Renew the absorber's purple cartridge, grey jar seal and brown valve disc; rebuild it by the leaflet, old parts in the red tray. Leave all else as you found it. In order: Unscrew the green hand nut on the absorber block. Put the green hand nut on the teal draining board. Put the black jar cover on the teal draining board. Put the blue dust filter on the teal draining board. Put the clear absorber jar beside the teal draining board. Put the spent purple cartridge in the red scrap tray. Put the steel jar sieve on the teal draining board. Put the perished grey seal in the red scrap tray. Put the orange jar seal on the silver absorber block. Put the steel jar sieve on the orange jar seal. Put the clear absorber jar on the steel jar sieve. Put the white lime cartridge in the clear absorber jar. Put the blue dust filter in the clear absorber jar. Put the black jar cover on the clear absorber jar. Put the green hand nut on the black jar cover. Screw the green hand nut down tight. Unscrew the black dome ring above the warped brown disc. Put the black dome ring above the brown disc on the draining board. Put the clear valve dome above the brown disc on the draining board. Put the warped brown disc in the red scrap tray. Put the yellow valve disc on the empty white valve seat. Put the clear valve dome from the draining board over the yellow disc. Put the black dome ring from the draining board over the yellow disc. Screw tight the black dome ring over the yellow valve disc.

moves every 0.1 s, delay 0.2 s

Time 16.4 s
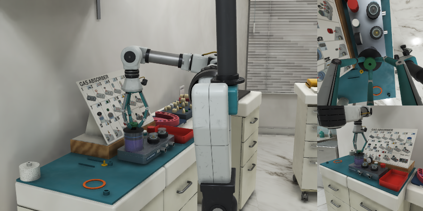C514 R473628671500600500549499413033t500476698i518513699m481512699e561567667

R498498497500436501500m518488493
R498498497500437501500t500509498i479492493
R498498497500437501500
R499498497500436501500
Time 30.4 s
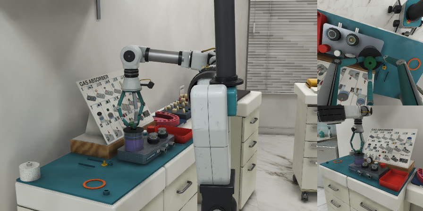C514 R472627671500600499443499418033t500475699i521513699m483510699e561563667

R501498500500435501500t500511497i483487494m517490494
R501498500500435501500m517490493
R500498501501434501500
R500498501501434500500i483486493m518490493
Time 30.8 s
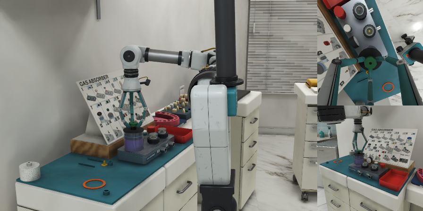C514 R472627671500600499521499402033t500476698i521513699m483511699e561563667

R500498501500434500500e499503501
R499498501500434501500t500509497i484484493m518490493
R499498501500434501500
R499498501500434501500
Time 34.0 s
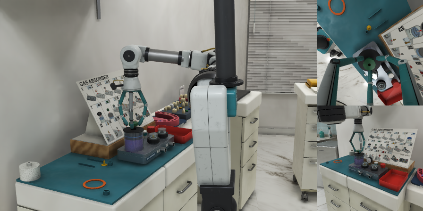C514 R472627671500600500512500599046t500470699i525514699m474515700e561563667

R501498498501565500500
R501498498501565500500
R501498499500565500500i501500500e501503501
R501499499500566500500
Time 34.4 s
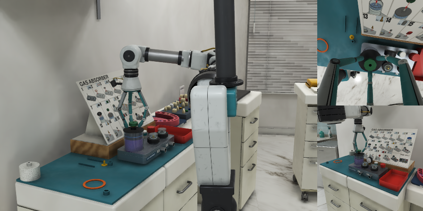C514 R472627671500600500581500559046t500470699i525514699m474515700e561563667

R500499499500566500500
R501499498500565499500
R501498498500565500500
R501498499501565500500
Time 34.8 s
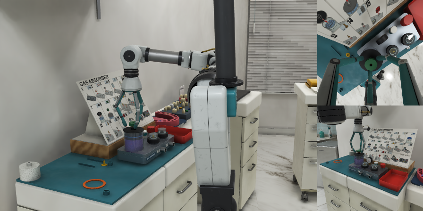C514 R472627671500600500598500481046t500470699i526514699m474515700e561564667

R501498499501566500500
R500499498500566500500
R500499498500566500500
R500498499500565500500
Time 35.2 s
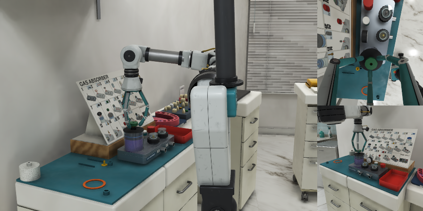C514 R472627671500600500553500415046t500470699i526514699m474515700e561563667

R501498499500565500500
R501499499500565500500
R501499498500566500500
R500498498500566500500t500501500i499500500m502499500
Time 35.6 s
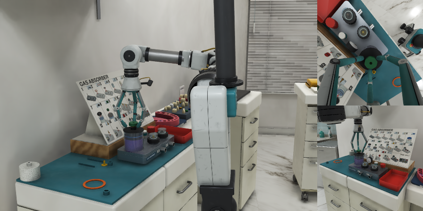C514 R472627671500600500475500403046t500470699i526514699m474515700e561563667

R500498498500565500500t500505500i496498500m505498500
R501499499500564500500
R501499499500547500500t500505500i496498500m504497500
R501498499500525500500t500499500i496498500m504497500
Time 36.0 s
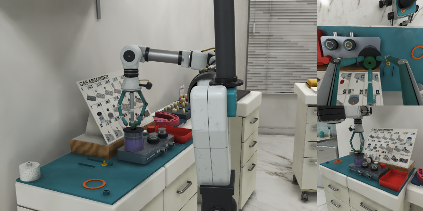C514 R472627671500600500412500452041t500473699i524513699m478513700e561563667

R500498498m504497500
Ri500501500m504498500
Rt500503499i498499499m503499499
Rt500509498i492496498m508496497
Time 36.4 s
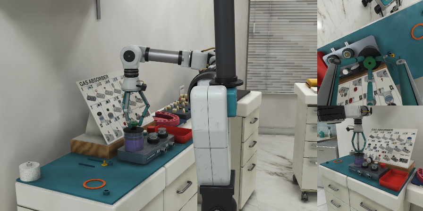C514 R472627671500600500402500482036t500472700i521512700m481510700e561563667

Rt500510498i489494497m510495497
Rt500510497i488493496m512494496
hold
Rm512494496
hold
R500498498500484500500
R500498498500462500500
R500498498500444500500
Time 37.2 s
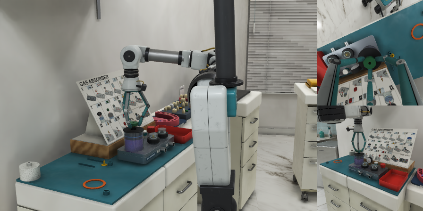C514 R472627671500600500402500481033t500474699i520511699m483510699e561563667

R501498498500437500500
R501498499500435500500
R501498499500434500500
R501498500500434500500i488490496m513494496
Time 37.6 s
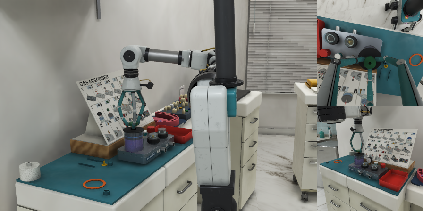C514 R472627671500600500435500424033t500475698i520512699m483509699e561563667

R501498500500434500500t500510498i485488495m515493495
R500498500500434500500t500511498i483487494m517492494
R500498500500434500500i482486494m518490494
R500498500500434501500i483486494
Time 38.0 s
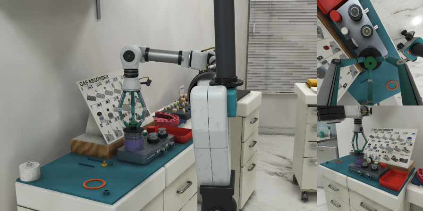C514 R472627671500600500511500401033t500477698i521513699m483511699e561562667

R500498501500434501500m518490493
R500498501500434501500
R500498501501434501500
R499498501501435501500t500508498i483484493m518490493
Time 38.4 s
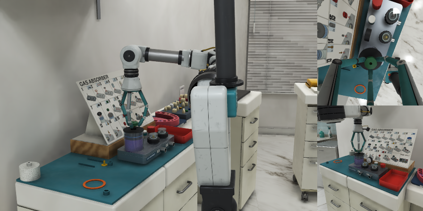C514 R473627671500600499581499441032t500478698i520514699m483511699e561562667

R499498501500435501500
R498498501500434501500
R498498501500434501500e500504501
R498498501500434501500i485483494m521492493
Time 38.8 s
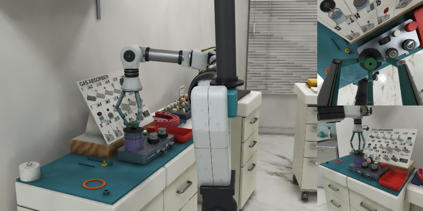C514 R473627671501600499598499518033t500478698i519514699m481511699e561562667

R497498500500434501500
R497498500500434501500
R497498500500434501500i487483495m522494493
R497498499500434501500
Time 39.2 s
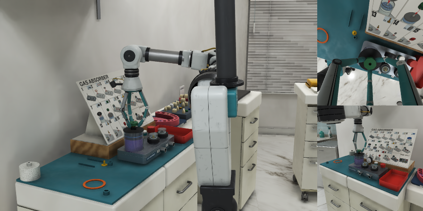C514 R473627671501600499554500584033t500477699i518514699m480510700e561563667

R497498499500434501500
R497498498500434501500
R497498498500434501500i488487495m520494494
R497498497500434501500t500505499i494495498m509498498
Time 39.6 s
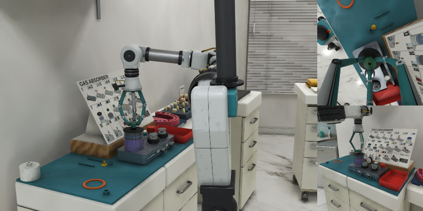C514 R473627672501600500475500597033t500475699i519512699m481510699e561563667

R498498497499435501500t500501500i500501500m499501500
R498498497499450500500t500499500m498502500
R499498497500472500500i502501500m499502500
Rt500499500i502501500m499502500
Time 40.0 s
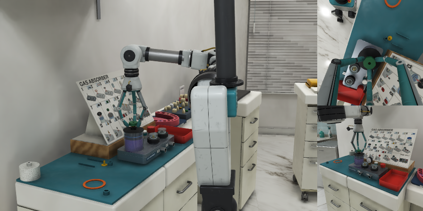C514 R473627672500600500413500549035t500474699i519513699m479509700e561563667

Rt500498500i504502500m498502500
Rt500497500
hold
Rt500500499i502501500m497502500
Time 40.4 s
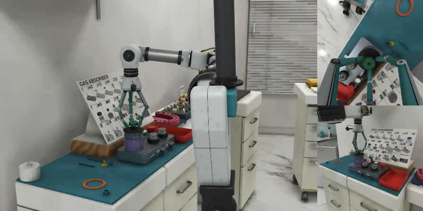C514 R472627671500600500406500534041t500471699i522514699m477512700e561563667

R501499499500507500500t500502500i502500500m498502500
R501499499500527500500t500501500
R501498499500547500500
R501498499500559500500
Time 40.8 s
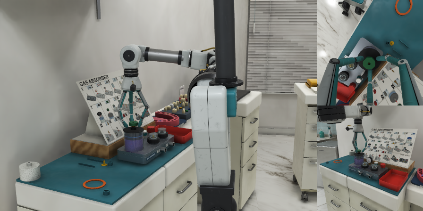C514 R472627671500600500408500540045t500471699i525515699m475514700e561563667

R501498499500563500500
R501499498500563500500
R501499498501564500500
R501499498501564500500e501504501
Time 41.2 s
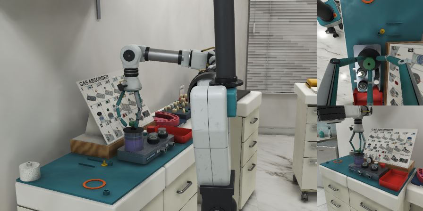C514 R472627671500600500457500590046t500471699i525515699m475514700e561562667

R501498499500564500500
R500498499500563500500
R501499499500564500500
R500499498501564500500
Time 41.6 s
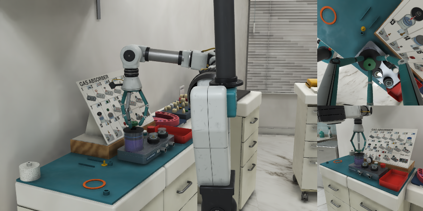C514 R472627671500600500534500594046t500471699i525515699m475514700e561563667

R501498498501564500500
R501498498500564500500
R501498499500564500500
R501499499500564500500
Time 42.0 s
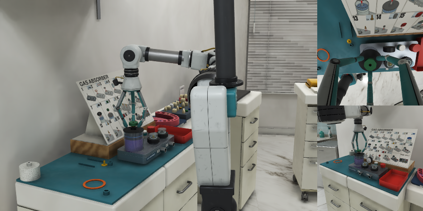C514 R472627671500600500591500541046t500471699i525515699m475514700e561563667

R500499499500563500500
R500498498500563500500
R500498498500564500500
R501498498500564499500
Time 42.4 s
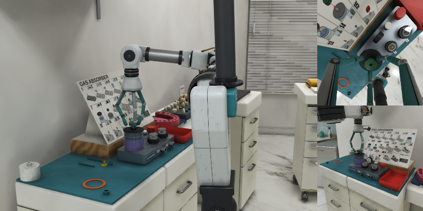C514 R472627671500600500593500464046t500471699i525515699m475514700e561563667

R501499499500564499500t500503500i497498500m504498500
R501499499501564500500t500504500i496497500m505497500
R500499499501557500500t500504500m505497500
R501498498500537500500t500504500i500501500m505497500
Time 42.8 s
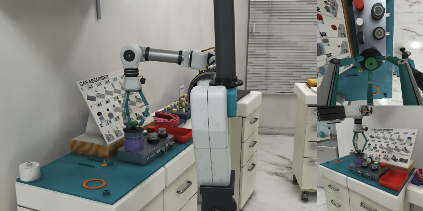C514 R472627671500600499539499408042t500472699i524514699m477513700e561562667

R500498498500517500500t500504501i500501500m505497500
Rt500504501m501499500
Rt500503499i493496498m505497498
Rt500508497i485492496m511493496
